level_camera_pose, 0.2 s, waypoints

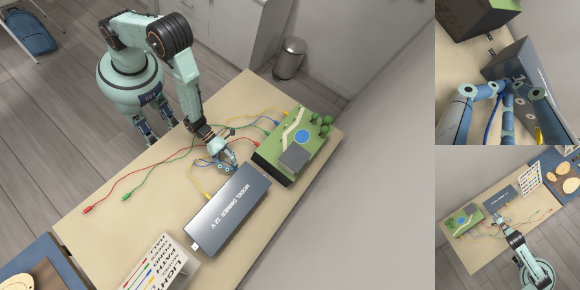R 119 824 319, 68 37 -64, -46 -46 -76, 3, tips 0 -13 145, 2 1 144, -11 7 145. Base. Camera 880, 5 89 45, 100 -6 0
R530706330568537436454454424003t500500500i500500500m500500500 B500500500

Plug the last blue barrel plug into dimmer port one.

R531706329568538437455454423019t499523486i476487478m528483478
